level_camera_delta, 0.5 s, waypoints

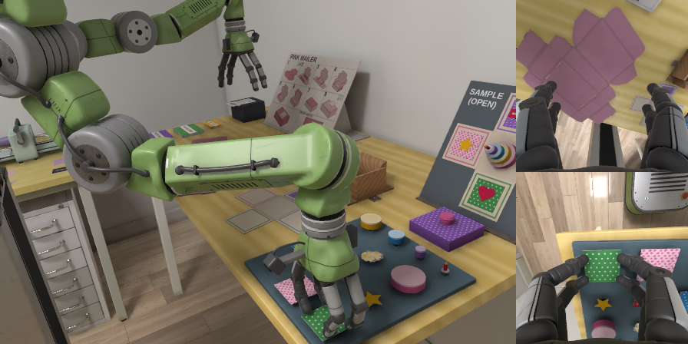R 60 443 473, 0 100 0, -45 0 89, 40, tips 18 -26 146, 18 30 147, -18 30 146, -18 -29 147. L -72 227 1213, 0 100 0, 73 0 -69, 126, tips 18 74 147, 18 -74 147, -18 -74 147, -18 74 147. Base. Camera 476, -4 39 92, 99 10 0

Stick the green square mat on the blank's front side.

R496469513500500500484t500500500i500494499m500495499r500505499 L501500499 B500500500
